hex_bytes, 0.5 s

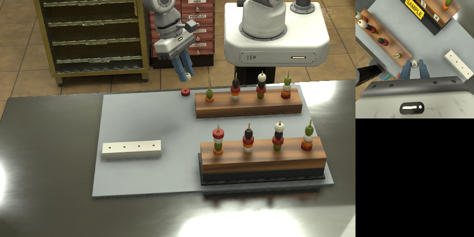R -10 864 1184, 29 93 -23, -61 -1 -79, 21. Camera 1930, -3 65 76, 100 4 0

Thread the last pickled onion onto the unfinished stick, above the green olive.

84E5D08018AD802656D41
